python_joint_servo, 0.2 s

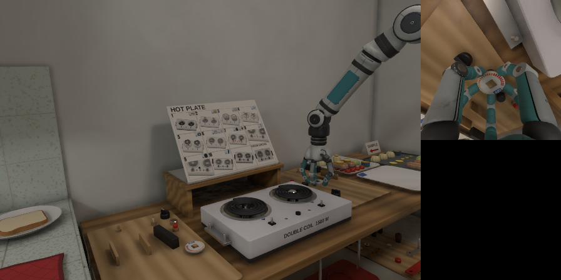R joints -16 36 105 0 39 15, 570 142 64, 1 0 -100, 100 1 1, 49, tips 0 -32 146, 31 -10 146, 19 26 146, -19 26 147, -30 -10 146. Torso joints 694. Base. Camera -168 1035 446, 86 -48 -18, -49 -87 -5
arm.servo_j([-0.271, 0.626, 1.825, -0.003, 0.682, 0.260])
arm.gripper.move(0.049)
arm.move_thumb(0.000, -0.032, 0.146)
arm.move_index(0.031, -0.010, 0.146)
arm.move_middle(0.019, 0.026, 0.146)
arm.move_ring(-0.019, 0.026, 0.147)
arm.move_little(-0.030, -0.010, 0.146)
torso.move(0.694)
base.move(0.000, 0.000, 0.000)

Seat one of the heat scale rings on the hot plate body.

arm.servo_j([-0.333, 0.528, 1.873, -0.004, 0.735, 0.321])
arm.gripper.move(0.034)
arm.move_thumb(0.000, -0.022, 0.143)
arm.move_index(0.019, -0.006, 0.142)
arm.move_middle(0.012, 0.016, 0.142)
arm.move_ring(-0.011, 0.015, 0.142)
arm.move_little(-0.017, -0.006, 0.141)
